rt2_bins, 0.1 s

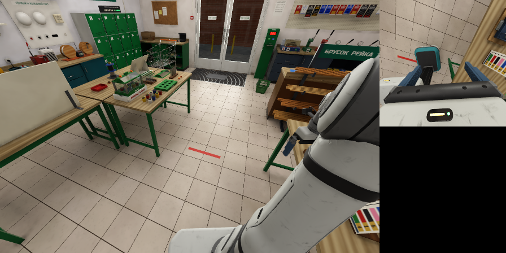R 367 -314 381, 0 0 -100, 0 -100 0, 110. Base. Camera 9 149 824, 77 -2 -64, -3 -100 0

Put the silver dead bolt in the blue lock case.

0 128 128 128 128 128 128 0 136 128 125
